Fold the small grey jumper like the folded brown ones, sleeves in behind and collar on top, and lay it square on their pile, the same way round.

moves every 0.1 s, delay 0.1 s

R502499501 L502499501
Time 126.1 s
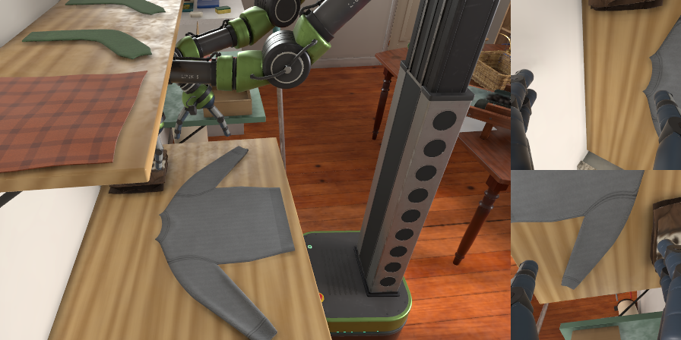C537 R458643486500600500400500499126t500425646i512574647m488574647e515563524 L417635446452588500588548500126t500575645i512426647m488426647e516572447

R502501501 L501501501
R502506501e497503499 L501506501e497504500
R502514502e498513500 L501514501e497513500
R502522502e497521500 L502522501e497521500
R501529502e495520498 L501529501e497524500
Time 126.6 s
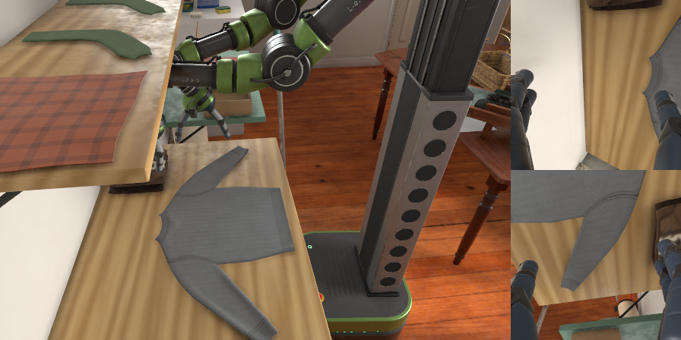C537 R458646486500600500400500499126t500425646i512574647m488574647e515565524 L417638446452588500588548501126t500575645i512426647m488426647e516574447

R501531501e494519498 L501531501e497524500
R501530501e495520498 L501530501e497524500
R502526501e497523499 L502526501e497525500
R502526501e497523499 L502526501e497524500
R502525501e498524499 L502525501e497524500
